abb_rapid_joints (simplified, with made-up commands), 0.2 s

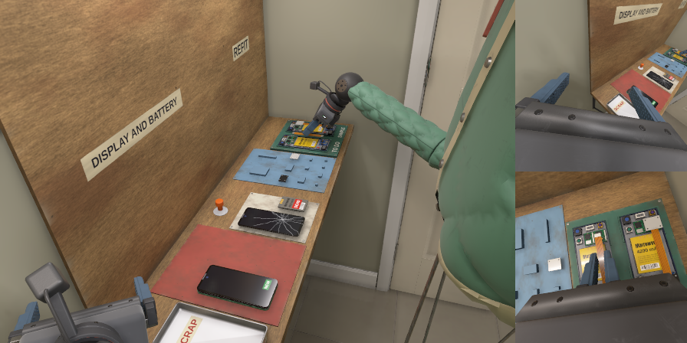R joints -9 20 37 99 44 -72 142, 569 -706 40, 62 6 -79, 9 -100 0, 12. L joints -17 9 13 140 56 -68 136, 534 234 282, 71 -59 -38, -67 -73 -13, 110. Torso joints 930. Base. Camera 192 428 665, 38 -75 -55, -91 -42 -6
T_ROB_R: MoveAbsJ [-8.7,19.6,37.1,98.6,44.4,-71.6,141.9], v10, fine, tool0;
T_ROB_R: g_MoveTo 12.2;
T_ROB_L: MoveAbsJ [-17.0,9.4,13.1,139.9,55.8,-68.3,136.3], v10, fine, tool0;
T_ROB_L: g_MoveTo 110.0;
Set_torso [929.7];
Set_base [0.0,0.0,0.0];

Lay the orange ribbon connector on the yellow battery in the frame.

T_ROB_R: MoveAbsJ [-8.7,19.6,37.1,98.3,44.3,-71.5,141.8], v20, fine, tool0;
T_ROB_R: g_MoveTo 9.4;
Set_base [-0.1,0.0,0.0];
